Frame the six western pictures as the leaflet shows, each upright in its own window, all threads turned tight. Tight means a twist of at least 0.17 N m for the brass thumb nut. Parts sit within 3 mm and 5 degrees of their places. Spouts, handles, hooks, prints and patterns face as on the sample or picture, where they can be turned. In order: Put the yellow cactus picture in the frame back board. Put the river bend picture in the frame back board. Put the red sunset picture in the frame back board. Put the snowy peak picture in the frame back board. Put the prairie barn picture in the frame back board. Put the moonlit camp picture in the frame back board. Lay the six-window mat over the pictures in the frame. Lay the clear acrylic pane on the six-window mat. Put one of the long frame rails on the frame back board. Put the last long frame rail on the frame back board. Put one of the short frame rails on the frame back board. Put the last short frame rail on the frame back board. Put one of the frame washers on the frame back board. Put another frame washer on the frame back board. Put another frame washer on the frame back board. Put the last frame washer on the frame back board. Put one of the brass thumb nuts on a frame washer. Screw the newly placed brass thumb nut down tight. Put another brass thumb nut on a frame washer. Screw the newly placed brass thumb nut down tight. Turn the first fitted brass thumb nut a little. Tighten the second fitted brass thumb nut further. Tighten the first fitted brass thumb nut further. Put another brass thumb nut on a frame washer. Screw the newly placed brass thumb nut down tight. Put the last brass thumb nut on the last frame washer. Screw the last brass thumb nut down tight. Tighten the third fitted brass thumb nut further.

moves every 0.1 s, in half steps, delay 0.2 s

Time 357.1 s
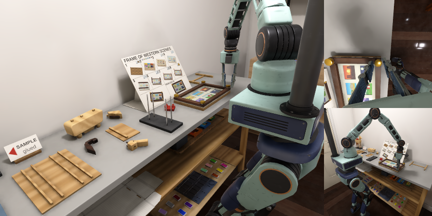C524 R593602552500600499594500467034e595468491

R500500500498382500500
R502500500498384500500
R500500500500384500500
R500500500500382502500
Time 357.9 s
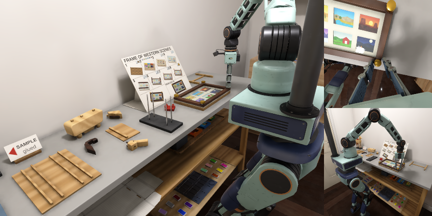C524 R593602552500600499512501599034e613472491

R500502500500384500500
R500500498500384500500
R500500500500394500500
R500500500500418500466
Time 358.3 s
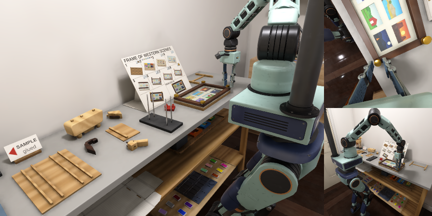C524 R593602552500600499430501572033e622477491

R500500500500484502500e512506500
R500500500500556500500
R500500500500598500500
R500500500500612500500
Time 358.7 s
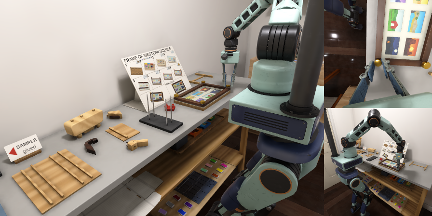C524 R593602552500600500411500545024e627479490

R500500500500616500500
R498500500500618500500e464482501
R498500500500618500500
R498500500500618500500
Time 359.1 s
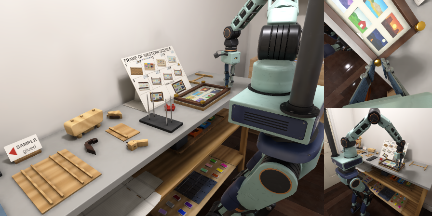C524 R593602552500600499474501597024e619475491

R498500500500618498500
R498500502500616498500
R498500502500618500500
R498500502500618500500e465492501
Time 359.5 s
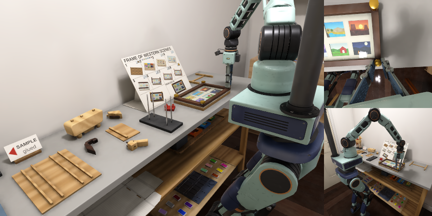C524 R593602551500600499559501581024e610471491

R498500502500618500500
R500500502500616500500
R500500502500618500500
R500500502500618500500
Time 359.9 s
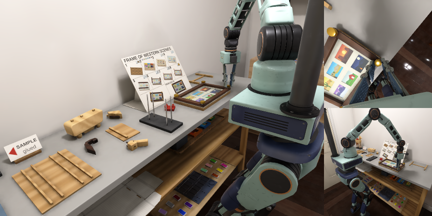C524 R593602551500600499600500504024e602469491

R500500502500618498500
R500500502500616498500
R500500502500618498500
R500500502500618498500e460502502
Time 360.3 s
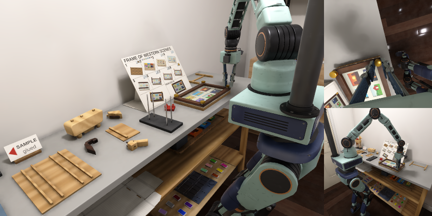C524 R593602551499600499566499425024e592468491

R500500502500618498500
R500500502500618498500
R500500500500620498500
R500500500500616498500
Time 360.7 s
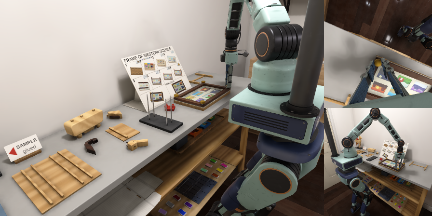C524 R593602551499600499483499402024e583469492

R500500500500606500500
R500500500500584500510
R500500500500516500509
R502500500500444498500e524494499
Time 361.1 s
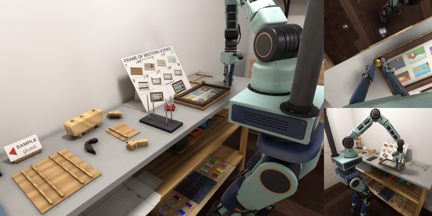C524 R593602552499600499413499451026e572471492

R502500500500402498500
R500500500500386500500
R500500500500384500500
R502500500500382500500
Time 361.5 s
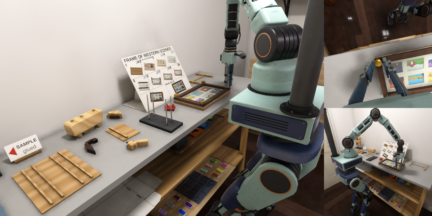C524 R593602552500600499447499415033e577470492

R500500498498380500500
R500500498498380500500
R500500500500384502500e551498498
R500500500500384502500
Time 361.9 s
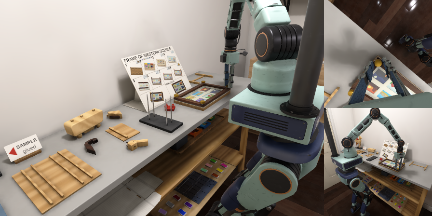C524 R593602551501600499533499406033e585469492

R502500500500384500500
R500500500500380500500
R500502500500384500500
R500500500500382500500
